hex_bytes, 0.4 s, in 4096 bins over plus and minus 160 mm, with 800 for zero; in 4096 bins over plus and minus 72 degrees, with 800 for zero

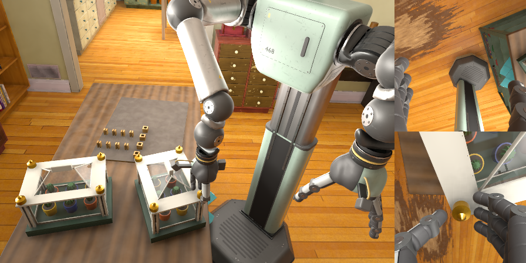R 58 677 568, 0 100 2, -14 -2 99, 36, tips 0 -27 145, 23 25 146, 0 26 147, -23 26 146. L 322 470 364, 0 100 0, -91 0 41, 126, tips 0 76 145, 23 -74 147, 0 -74 147, -23 -74 147. Base. Camera 847, 4 61 79, 100 -6 0

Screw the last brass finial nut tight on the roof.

7FD8058167FF80E4C4D178008488008007A97FE8007A77FA8007BB7FF800800800800800800000800800800800800800800800800800800800800800800
